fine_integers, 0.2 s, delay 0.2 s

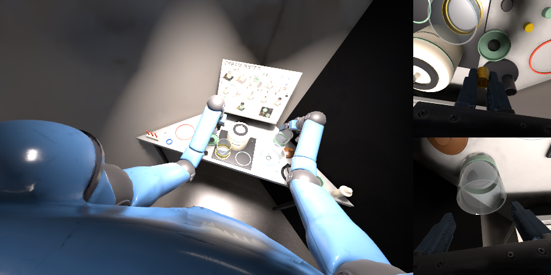R 745 -299 944, 42 7 -91, -17 99 0, 94. L 585 124 997, 23 -1 -97, 0 100 -1, 20. Base. Camera 97 23 1625, 53 18 -83, 32 -95 0
74477,-29934,94399,-2313,26964,476,9400,58454,12351,99712,34,29109,-189,1958,0,0,0

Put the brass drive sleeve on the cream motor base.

74479,-29941,94396,-2314,26962,483,9400,61750,4953,104999,-14,28518,-712,0,-5,-6,2
